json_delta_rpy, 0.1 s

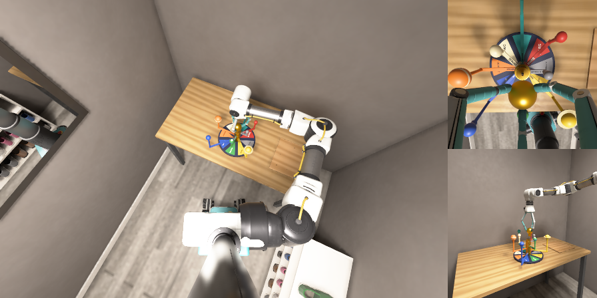R 573 -79 1011, 0 0 -100, -82 -57 0, 44, tips 0 -28 199, 25 15 199, -25 15 199. Base. Camera 33 -4 2027, 36 1 -93, 1 -100 0

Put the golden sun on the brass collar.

{"arm": {"grip": 0.17}}
